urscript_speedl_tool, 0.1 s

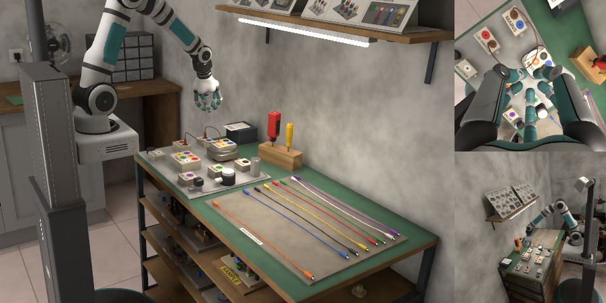R -62 565 1868, 14 95 28, 60 15 -79, 27, tips 0 -21 146, 20 -6 147, 13 17 146, -13 18 146, -21 -7 146. Base. Camera 817, 1 38 92, 100 -2 0

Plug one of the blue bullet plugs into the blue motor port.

speedl(in_tool([-0.058, 0.273, 0.018, 0.02, -0.26, 0.00]), a=5)
rq_move(211)
set_thumb([0.000, 0.000, 0.000])
set_index([0.000, 0.000, 0.000])
set_middle([0.000, 0.000, 0.000])
set_ring([0.000, 0.000, 0.000])
set_little([0.000, 0.000, 0.000])
set_base([0.000, 0.000, 0.00])
